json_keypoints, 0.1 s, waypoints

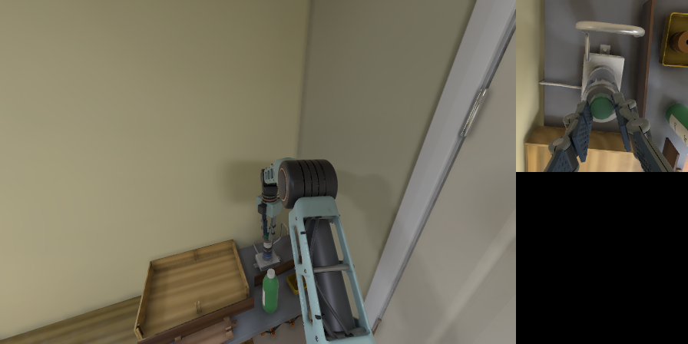R 614 -19 185, 0 1 -100, -84 -54 0, 28. Base. Camera 12 121 741, 91 -14 -38, -15 -99 0
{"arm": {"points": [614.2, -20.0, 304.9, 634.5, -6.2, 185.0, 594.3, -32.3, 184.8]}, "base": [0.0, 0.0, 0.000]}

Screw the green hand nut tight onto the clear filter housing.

{"arm": {"points": [614.3, -20.0, 304.9, 631.4, -4.8, 185.0, 597.4, -33.8, 184.8]}, "base": [0.7, 0.1, 0.000]}
